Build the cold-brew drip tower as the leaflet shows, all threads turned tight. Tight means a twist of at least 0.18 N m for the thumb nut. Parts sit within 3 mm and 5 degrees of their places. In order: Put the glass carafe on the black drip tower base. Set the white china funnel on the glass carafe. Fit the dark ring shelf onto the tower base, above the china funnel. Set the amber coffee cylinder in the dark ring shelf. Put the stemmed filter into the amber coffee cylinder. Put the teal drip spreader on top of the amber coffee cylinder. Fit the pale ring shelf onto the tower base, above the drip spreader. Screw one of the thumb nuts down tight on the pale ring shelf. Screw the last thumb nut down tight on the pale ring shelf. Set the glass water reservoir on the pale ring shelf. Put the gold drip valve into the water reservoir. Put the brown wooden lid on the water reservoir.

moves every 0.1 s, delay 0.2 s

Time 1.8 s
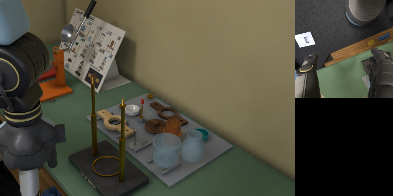C531 R453625366501600500477501597152t500408676i530590678m500590678r470590678e408449376

hold
B505500500
B517500500
B532500500
B546500500
B554500500
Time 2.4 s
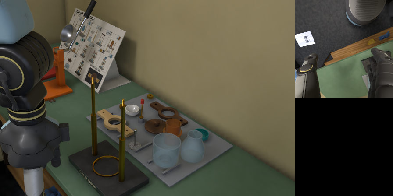C531 R457624367501600500477501597152t500408676i530590678m500590678r470590678e411449377

B557500500
B553500500
B543500500
B529500500
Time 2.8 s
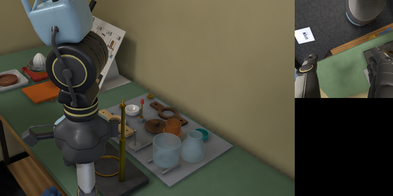C531 R479625372501600500477500597152t500408676i530590678m500590678r470590678e431449382

B513500500
hold
hold
hold
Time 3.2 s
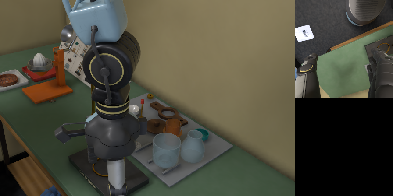C531 R489625375500600500477500597152t500408676i530590678m500590678r470590678e444449385

hold
hold
hold
hold
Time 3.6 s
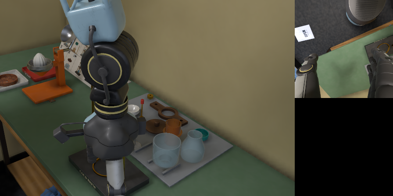C531 R489625375500600500477500597152t500408676i530590678m500590678r470590678e444449385

Ri500506497r500506497
Ri500517492r500517492
Ri500522488r500522488
Ri500523487r500523487
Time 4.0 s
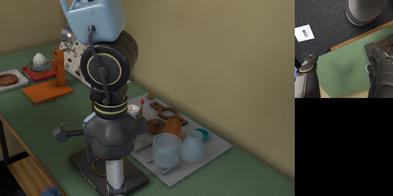C531 R489625375501600500477500597152t500408676i530593677m500590678r470593677e444449385

Ri500518488r500518488
Ri500514489r500514489
hold
hold
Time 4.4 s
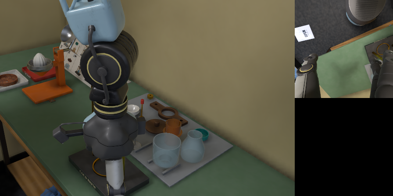C531 R489625375501600500477500597152t500407676i530619662m500590678r470619662e444449385

R502492503t500502500m500499500
R504486508500501500500t500505500m500495500
R512490522500504500500t500508500m500492500
R520501535500507500500t500510500m500490500
R527509544500508500500t500511500m500490500
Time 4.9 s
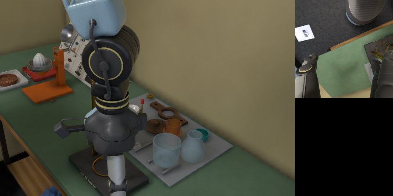C531 R490622376501600500477500597152t500409676i530621660m500588678r470621660e442447386

R528512547500509500500t500509499m500489499
R527512547500509500500t500507499m500490499
R527512547500509500500t500506499m500490499
R528513547500508500500t500506500m500490500
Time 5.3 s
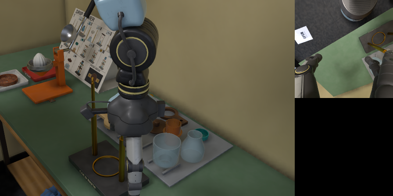C531 R500624392500600500488500599130t500421676i530621660m500575679r470621660e450451399

R528513546500508500500t500507500m500489500
R527512546500509500500t500508500m500488500
R527512547500509500500t500509500m500488500
R528512547500509499500t500509500m500488500e513520540
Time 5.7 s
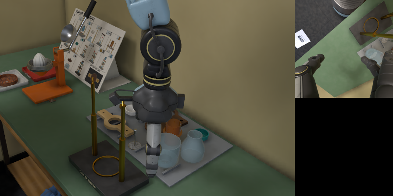C531 R512629412500600500501500600111t500428676i530621660m500563678r470621660e458458414

R528513547500508499500t500509500m500494500
R527513547500508500500t500509500m500495500
R527512546500509500500t500509500m500497500
R528512546500509499500t500509500
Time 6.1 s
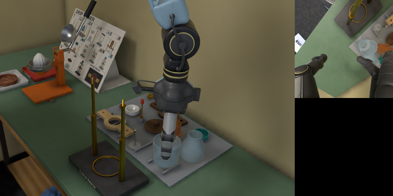C531 R524635432500600500515500599089t500437676i530621660m500549678r470621660e464466430

R527512547500508499500t500509500
R528512547500508499500t500504500i500503497m500490499r500503497
R528512546500509499500t500501500i500504496m500499500r500504496
R526512544500508499500t500502500
